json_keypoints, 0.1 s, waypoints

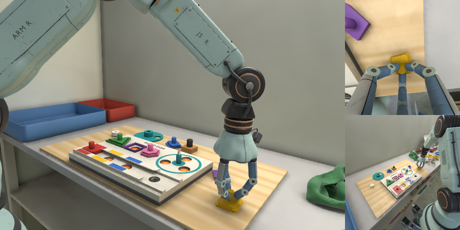R 357 -354 824, 0 1 -100, -63 -77 0, 14, tips 0 -16 146, 13 7 147, -12 7 146. Base. Camera -139 -562 1130, 76 60 -24, 62 -78 3
{"arm": {"points": [357.3, -354.6, 944.2, 367.8, -340.7, 824.3, 346.4, -366.9, 824.2], "thumb": [0.0, -16.3, 146.4], "index": [12.7, 6.9, 146.6], "middle": [-12.2, 6.9, 146.4]}, "base": [0.0, 0.0, 0.000]}

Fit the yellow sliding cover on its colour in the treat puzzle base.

{"arm": {"points": [356.9, -352.9, 958.7, 363.6, -344.5, 838.8, 350.7, -360.2, 838.7], "thumb": [0.0, -7.1, 141.7], "index": [1.3, 0.5, 140.1], "middle": [-1.7, 1.2, 140.2]}, "base": [-0.4, -0.3, 0.001]}
